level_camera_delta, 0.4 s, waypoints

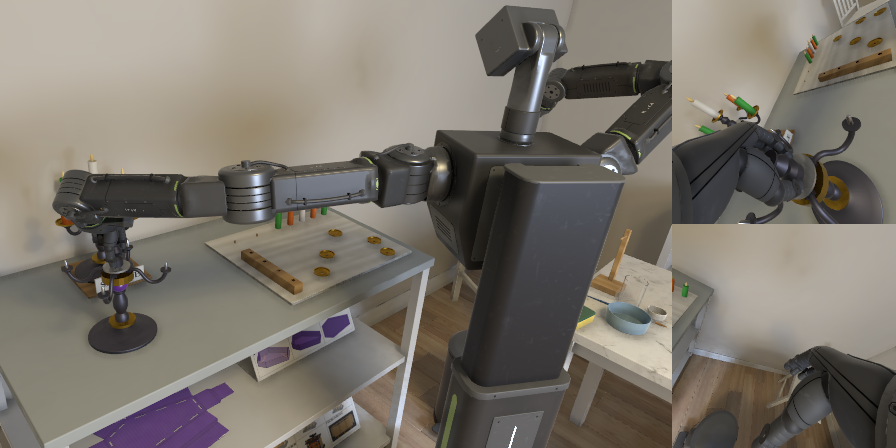R 556 359 1464, 0 100 0, -24 0 97, 81, tips 13 -10 103, 18 89 104, 3 90 105, -11 90 102, -24 88 86. L -403 538 922, 0 100 0, 6 0 -100, 23, tips 15 -21 105, 20 -57 106, 5 -56 105, -8 -34 49, -18 -34 45. Base. Camera 1543, 4 42 91, 100 -9 0

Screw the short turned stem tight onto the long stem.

R501500499500500500500 L502499499500502499507t500503500i500496500m500496500r500500502l501500502 B500500500
